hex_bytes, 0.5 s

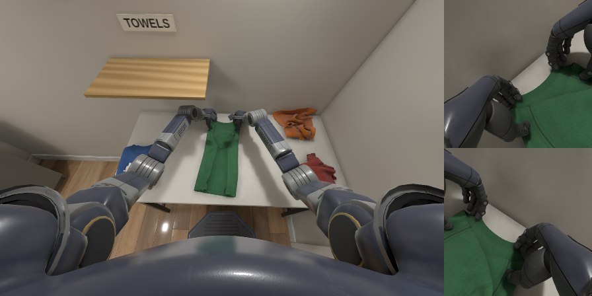R 80 676 543, -22 98 3, -9 -5 99, 41, tips 16 18 125, 21 75 125, 4 74 125, -12 75 121, -28 77 109. L -53 676 555, 22 98 -2, -32 6 -95, 41, tips 15 -18 124, 21 -74 125, 4 -74 125, -12 -75 122, -28 -76 109. Base. Head 0 60. Camera 695, 0 87 50, 100 0 0

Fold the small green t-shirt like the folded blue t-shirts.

8047A8800800800800BCB7FB83B8007FF7A68008007AF8008007BA8007FE7A58008058537F4800800800B647FC7D87FE80085180080184580080086A8007FE856800800800800800800
